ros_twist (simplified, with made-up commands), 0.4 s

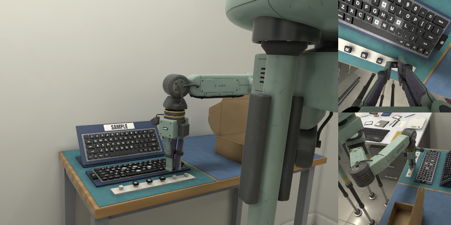R 540 149 39, 0 0 -100, 59 -81 0, 15. Camera -260 420 352, 94 -30 -17, -29 -95 5

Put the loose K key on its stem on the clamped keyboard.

twist: {linear: {x: 0.063, y: 0.037, z: 0.008}, angular: {x: 0.00, y: 0.00, z: 2.02}}
gripper: {position: 0.009}
